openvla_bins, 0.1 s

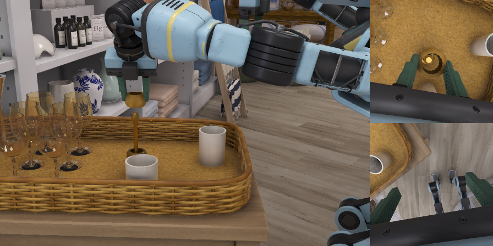R 189 -240 1259, -1 95 32, 43 -28 86, 110. L -117 -66 1037, 0 73 68, 100 2 -2, 41. Camera 483, 1 -95 -32

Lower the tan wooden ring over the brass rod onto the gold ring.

128 128 128 128 128 128 255 128 132 130 128 128 128 83
